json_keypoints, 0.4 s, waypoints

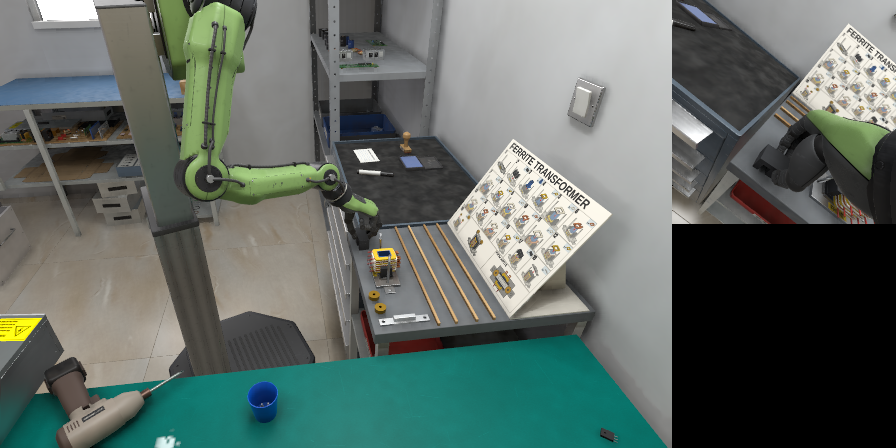R 334 -272 883, 2 -1 -100, 97 -24 2, 22, tips 15 28 124, 24 65 125, 6 64 125, -10 39 60. Base. Camera -154 -1077 1519, 38 75 -54, 89 -46 -1
{"arm": {"points": [331.7, -271.4, 1003.2, 313.7, -267.2, 882.8, 354.3, -277.2, 883.7], "thumb": [15.3, 27.9, 124.3], "index": [23.6, 65.0, 125.2], "middle": [6.1, 64.5, 125.4], "ring": [-10.0, 39.4, 60.4]}, "base": [0.0, 0.0, 0.000]}

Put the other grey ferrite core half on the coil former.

{"arm": {"points": [331.5, -271.9, 1008.2, 320.6, -269.4, 888.0, 347.1, -276.1, 888.5], "thumb": [17.2, 48.2, 118.4], "index": [22.6, 56.6, 122.9], "middle": [5.7, 53.9, 121.4], "ring": [-10.3, 36.7, 62.9]}}
